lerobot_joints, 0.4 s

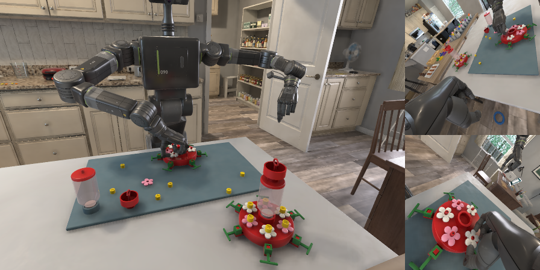R joints 69 38 -90 93 100 -50 -50, 420 -63 46, 0 1 -100, -7 100 1, 18, tips 16 23 106, 17 68 106, 6 44 67, -10 42 59, -21 40 54. L joints 36 85 -41 100 108 -55 -40, 412 413 165, 0 -1 -100, -70 71 -1, 16, tips 15 -25 125, 15 -69 125, 6 -43 74, -10 -41 65, -22 -39 60. Torso joints 330. Base. Camera 1160 -194 462, -87 29 -39, 31 95 2
{"right_j1.pos": 69.3, "right_j2.pos": 37.5, "right_j3.pos": -90.2, "right_j4.pos": 93.0, "right_j5.pos": 100.2, "right_j6.pos": -49.5, "right_j7.pos": -49.7, "right_grip.pos": 19, "right_thumb_x.pos": 16.3, "right_thumb_y.pos": 22.6, "right_thumb_z.pos": 106.4, "right_index_x.pos": 17.3, "right_index_y.pos": 68.3, "right_index_z.pos": 106.5, "right_middle_x.pos": 6.3, "right_middle_y.pos": 43.9, "right_middle_z.pos": 67.1, "right_ring_x.pos": -10.3, "right_ring_y.pos": 41.8, "right_ring_z.pos": 59.4, "right_little_x.pos": -21.2, "right_little_y.pos": 40.3, "right_little_z.pos": 54.0, "left_j1.pos": 36.2, "left_j2.pos": 85.1, "left_j3.pos": -40.7, "left_j4.pos": 100.1, "left_j5.pos": 108.4, "left_j6.pos": -55.0, "left_j7.pos": -40.4, "left_grip.pos": 17, "left_thumb_x.pos": 14.7, "left_thumb_y.pos": -24.9, "left_thumb_z.pos": 124.7, "left_index_x.pos": 15.0, "left_index_y.pos": -68.8, "left_index_z.pos": 125.2, "left_middle_x.pos": 6.4, "left_middle_y.pos": -43.4, "left_middle_z.pos": 74.3, "left_ring_x.pos": -10.1, "left_ring_y.pos": -40.7, "left_ring_z.pos": 65.5, "left_little_x.pos": -21.6, "left_little_y.pos": -39.3, "left_little_z.pos": 59.6, "t1.pos": 330.0, "forward.pos": 0.0, "left.pos": 0.0, "turn_left.pos": 0.0}

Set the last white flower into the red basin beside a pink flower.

{"right_j1.pos": 69.8, "right_j2.pos": 37.5, "right_j3.pos": -90.3, "right_j4.pos": 93.3, "right_j5.pos": 99.7, "right_j6.pos": -50.0, "right_j7.pos": -48.7, "right_grip.pos": 17, "right_thumb_x.pos": 16.7, "right_thumb_y.pos": 24.0, "right_thumb_z.pos": 105.6, "right_index_x.pos": 17.3, "right_index_y.pos": 66.6, "right_index_z.pos": 106.3, "right_middle_x.pos": 6.3, "right_middle_y.pos": 43.9, "right_middle_z.pos": 67.3, "right_ring_x.pos": -10.2, "right_ring_y.pos": 41.7, "right_ring_z.pos": 60.4, "right_little_x.pos": -21.2, "right_little_y.pos": 40.4, "right_little_z.pos": 55.0, "left_j1.pos": 36.2, "left_j2.pos": 85.1, "left_j3.pos": -40.7, "left_j4.pos": 100.1, "left_j5.pos": 108.4, "left_j6.pos": -55.0, "left_j7.pos": -40.4, "left_grip.pos": 17, "left_thumb_x.pos": 14.8, "left_thumb_y.pos": -24.9, "left_thumb_z.pos": 124.8, "left_index_x.pos": 14.4, "left_index_y.pos": -69.3, "left_index_z.pos": 125.2, "left_middle_x.pos": 6.3, "left_middle_y.pos": -43.7, "left_middle_z.pos": 73.9, "left_ring_x.pos": -10.2, "left_ring_y.pos": -40.8, "left_ring_z.pos": 65.6, "left_little_x.pos": -20.7, "left_little_y.pos": -39.3, "left_little_z.pos": 58.9, "t1.pos": 329.8, "forward.pos": -0.1, "left.pos": -0.1, "turn_left.pos": 0.0}
